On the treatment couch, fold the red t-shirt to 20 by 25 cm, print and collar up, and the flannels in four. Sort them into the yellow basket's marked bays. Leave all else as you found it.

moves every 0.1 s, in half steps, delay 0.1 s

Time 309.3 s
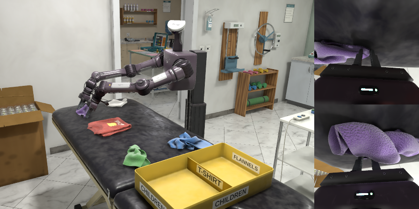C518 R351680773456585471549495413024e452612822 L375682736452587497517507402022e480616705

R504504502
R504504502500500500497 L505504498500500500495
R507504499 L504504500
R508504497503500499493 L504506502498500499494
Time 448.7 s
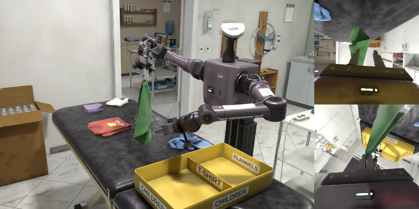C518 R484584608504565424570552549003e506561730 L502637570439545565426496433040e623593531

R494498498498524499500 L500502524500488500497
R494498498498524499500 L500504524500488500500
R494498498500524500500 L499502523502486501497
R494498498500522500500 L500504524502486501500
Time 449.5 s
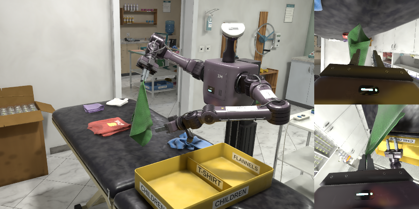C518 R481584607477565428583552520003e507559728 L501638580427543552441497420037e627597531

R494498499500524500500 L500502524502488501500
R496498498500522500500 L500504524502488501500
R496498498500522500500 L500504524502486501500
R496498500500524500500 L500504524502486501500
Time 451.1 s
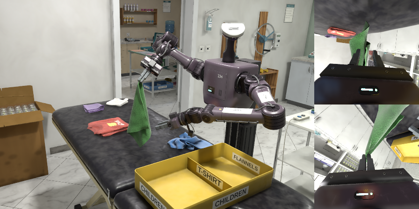C518 R476583605444565449582552475003e508548712 L500641595414541530468500405037e623602532

R502498501
hold
hold
hold
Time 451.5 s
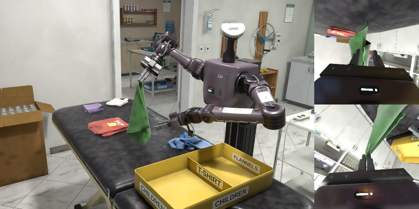C518 R476583605444565449582552475003e508548712 L500641595414541530467500405037e623602532

hold
hold
hold
hold
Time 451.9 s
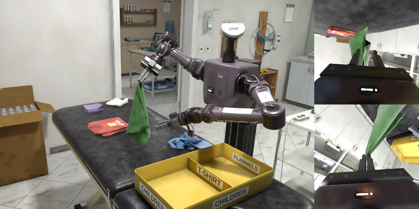C518 R476583605444565449582552475003e508548712 L500641595414541530467500405037e623602532

hold
hold
hold
hold
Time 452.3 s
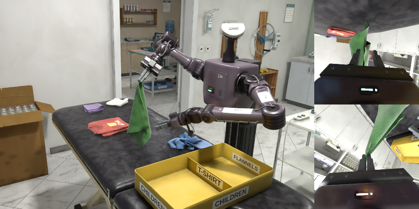C518 R476583605444565449582552475003e508548712 L500641595414541530467500405037e623602532

hold
hold
hold
hold
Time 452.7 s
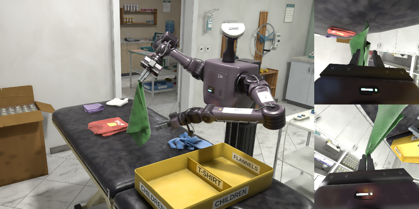C518 R476583605444565449582552475003e508548712 L500641595414541530467500405037e623602532

hold
hold
hold
hold
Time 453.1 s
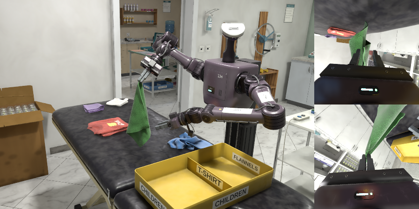C518 R476583605444565449582552475003e508548712 L500641595414541530467500405037e623602532

hold
hold
hold
hold
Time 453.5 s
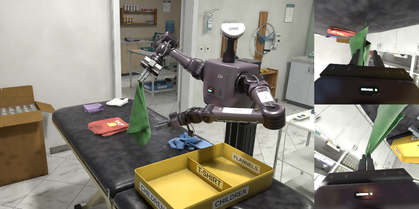C518 R476583605444565449582552475003e508548712 L500641595414541530467500405037e623602532

hold
hold
hold
hold
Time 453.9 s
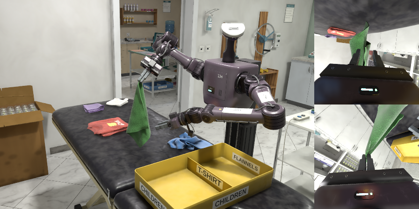C518 R476583605444565449582552475003e508548712 L500641595414541530467500405037e623602532

hold
hold
hold
hold
hold
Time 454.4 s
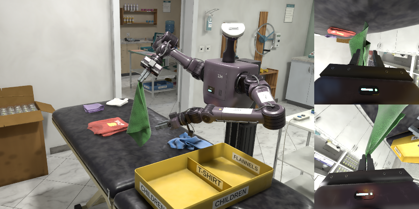C518 R476583605444565449582552475003e508548712 L500641595414541530467500405037e623602532

hold
hold
hold
hold
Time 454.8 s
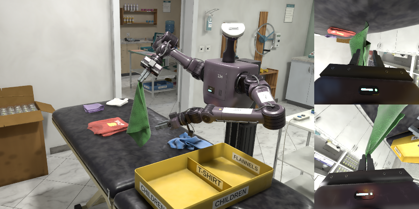C518 R476583605444565449582552475003e508548712 L500641595414541530467500405037e623602532

hold
hold
hold
L482502512499498502493
L462504523499496502489
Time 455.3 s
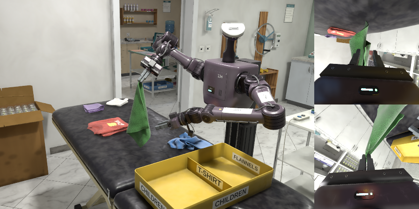C518 R476583605444565449582552475003e508548712 L499641595413541529468500405037e623602532

L454506526
L454508521501498503487
L455510518
L459510515
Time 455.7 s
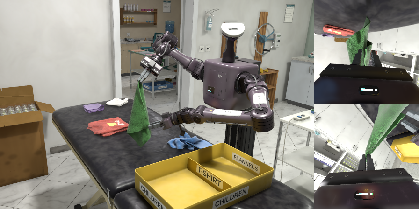C518 R476583605444565449582552475003e508548712 L489643600412539528470500405024e612606534

L475504509
hold
hold
hold
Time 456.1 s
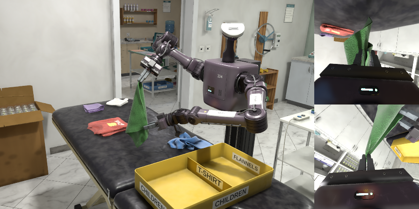C518 R476583605444565449582552475003e508548712 L484644601412539528470500405024e606608536

hold
hold
hold
hold
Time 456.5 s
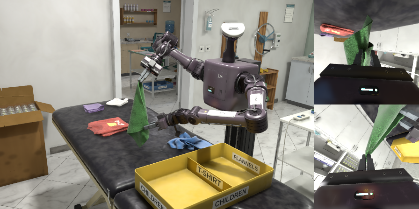C518 R476583605444565449582552475003e508548712 L484644601412539528470500405024e607608536

hold
hold
L502498501500500500476
hold
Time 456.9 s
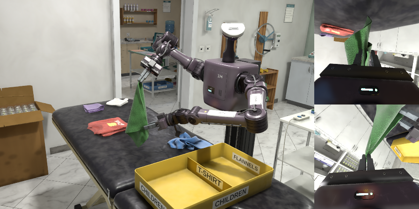C518 R476583605444565449582552475003e508548712 L484644601412539528470500405024e607608536

hold
L502500501
hold
hold
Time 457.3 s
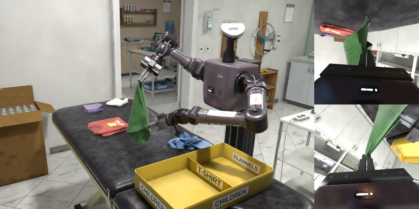C518 R476583605444565449582552475003e508548712 L484644601412539528470500405003e607608536

hold
hold
hold
hold
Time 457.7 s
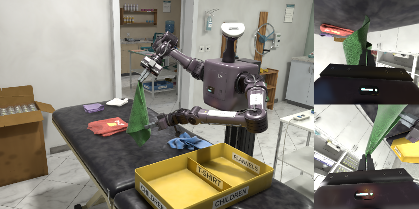C518 R476583605444565449582552475003e508548712 L484644601412539528470500405003e607608536

hold
hold
hold
hold
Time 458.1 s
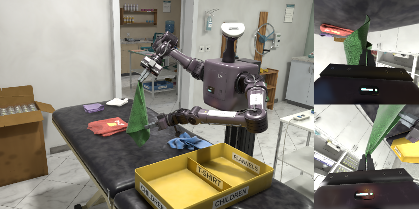C518 R476583605444565449582552475003e508548712 L484644601412539528470500405003e607608536

hold
hold
R496500505502496501500 L503492488492504499500
R488500508504490500500 L505484474485508496500
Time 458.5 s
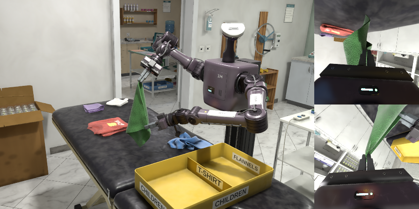C518 R476583605444565449582552476003e508548712 L484644601413540528469499405003e607608536

R479504513506486501500 L505476459479510493500e503458488
R473508517508484501500 L507472449473512491500
R470510520508482501500e498512521 L510466441470514489500
R469512521508482501500 L511462439470514489500
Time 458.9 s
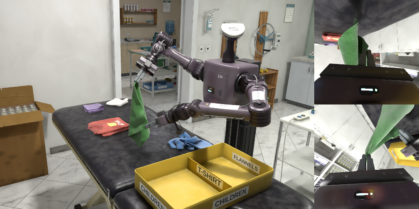C518 R471585607449568447584553488003e507551716 L485639590417549527461485409003e608600534

R471514522508482501500 L511460439470514489500
R472520520511482500500 L509458443472514490500
R472526519511482500500 L506452446471512492500
R476530516508482501500 L504448450471512492500
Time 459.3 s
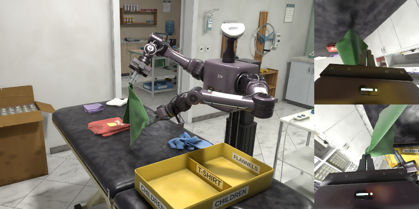C518 R464589612457572445584554504003e506554721 L487630577424561523450469419003e610590532

R480534511508482501500 L503444453472512490500
R482538507508482501500 L498440458472514490500
R484536502508482501500 L497440462472514490500e470442515
R486536498508482501500 L496442463470512489500e468440519
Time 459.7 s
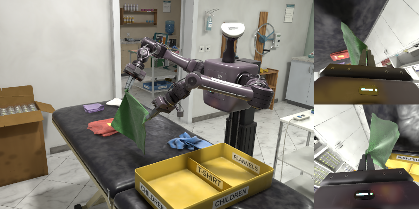C518 R459597613464575444582554519003e505558722 L487618567431570517440457433003e607581533

R486530496508484501500 L495446467471512492500
R491526496508486501500 L495456472475512492500
R493518495508488501500 L496466479479508493500
R494512498506490501500 L498474484485506496500
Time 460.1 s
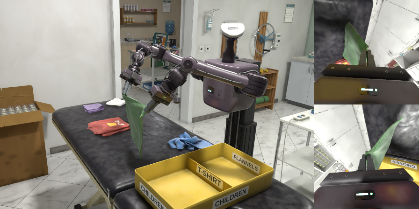C518 R456604612470578445579553532003e504560720 L485607560437577508431449448003e601569537

R497506501 L502486490
L503494497
hold
hold
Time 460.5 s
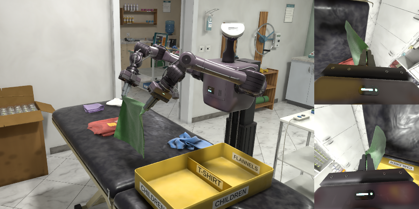C518 R455605611473579445578552536003e503560718 L485605558438579506429448452003e598566539

hold
hold
hold
hold
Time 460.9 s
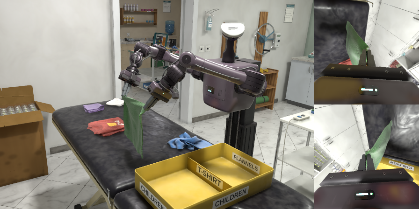C518 R455605611473579445578552536003e503560718 L485605558438579506429448452003e598566539

hold
hold
hold
hold
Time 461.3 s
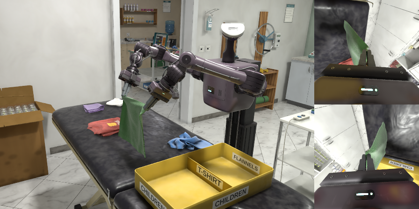C518 R455605611473579445578552536003e503560718 L485605558438579506429448452003e598566539

hold
hold
hold
hold
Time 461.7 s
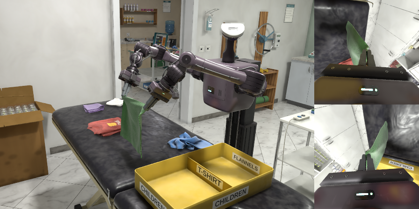C518 R455605611473579445578552536003e503560718 L485605558438579506429448452003e598566539

hold
hold
hold
hold
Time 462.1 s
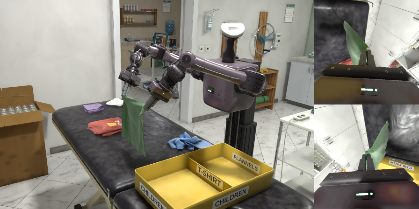C518 R455605611473579445578552536003e503560718 L485605558438579506429448452003e598566539

hold
hold
hold
hold
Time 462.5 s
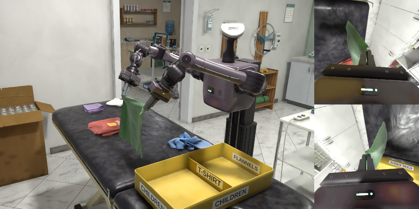C518 R455605611473579445578552536003e503560718 L485605558438579506429448452003e598566539

hold
hold
hold
hold
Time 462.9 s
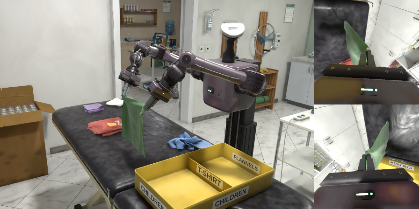C518 R455605611473579445578552536003e503560718 L485605558438579506429448452003e598566539

hold
hold
hold
hold
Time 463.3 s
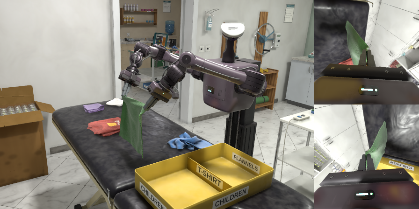C518 R455605611473579445578552536003e503560718 L485605558438579506429448452003e598566539

hold
hold
R498500504 L501502498
R489514495 L490516493498500499500
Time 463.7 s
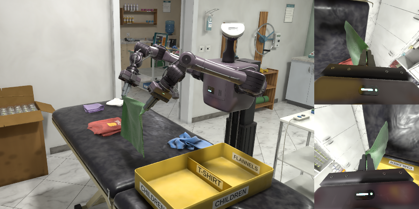C518 R455605611473579445578552536003e503560718 L485605558438579506429448452003e598566539

R477532488 L478532486498498499500
R475546487502502501500e491510475 L474548484
R483554493 L484556491
R516552509503502497500 L516556509502500496500
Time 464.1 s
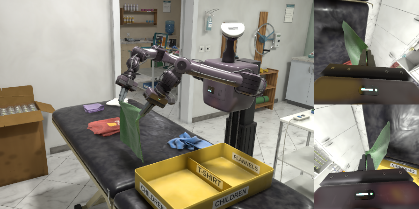C518 R451613608472579445578552536003e502562715 L480613556439579504429448452003e595568540

R545550526505502493500 L546552524505500493500
R557548535506502492500 L558550532506498492500
R557550535507502490500 L560552532507500490500
R552554531507500488500 L555554530507500488500
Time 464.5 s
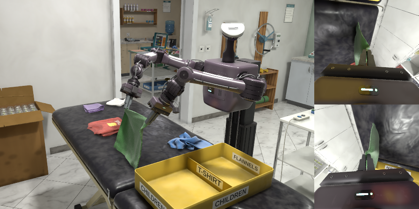C518 R459624613476582448580547537003e501566719 L488624561443582507427453451003e599573537

R550556530508500486500 L552556527507500488500e514514493
R552554531508500486500e501510509 L552556527508500486500
R554550532508502486500 L555552530508500486500
R556548533508502486500 L560550532509500484500
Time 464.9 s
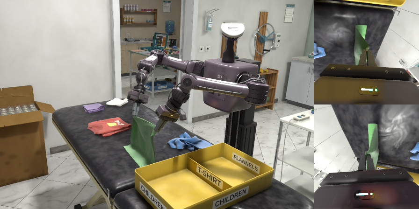C518 R470636619484586452584537539003e502570724 L499636567451587511423463449003e603577535

R557548533511500485500 L560548532509500484500
R557546535512500483500 L558548532509500484500
R557546535510500482500 L557546533509500484500
R556542533509502484500 L556542531509500484500
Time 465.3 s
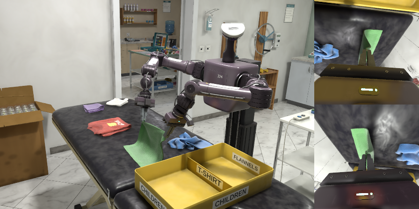C518 R482647626495591458588524541003e502573727 L511647574461591517419475447003e606581533

R550534530508502486500e500506504 L551536528508500486500
R542526524507500488500 L541528522507500488500
R530518517506500492500 L530520515506498492500
R517512512 L518510510504500495500
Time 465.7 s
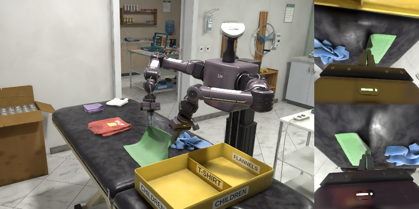C518 R492654631503593463590514542003e502575729 L521654579470593522417486446003e608584533

hold
hold
hold
R502498501
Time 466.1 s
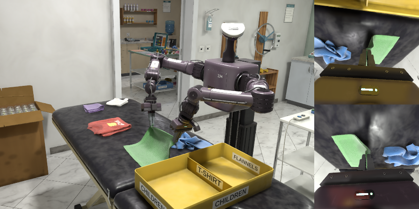C518 R493655632504593464590512542003e502576730 L522655580471593523417488446003e609585532

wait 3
R485494494 L486494492498500499500
R468490484499500502500 L467490481496500500500
R448494475498500506500 L446494473495500502500
R437502469497500507500 L435502468492502503500e452492516
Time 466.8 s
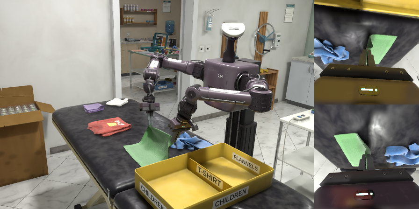C518 R490654630504593463590513542003e501575728 L518654578471593522417487446003e606584533

R434514467497502507500 L432514466491502505500e447496521
R435524468498502506500 L434524465491500505500e449504522
R441534470496500505500 L440534468494500504500e451510523
R446544473495500507500 L443544471494502504500
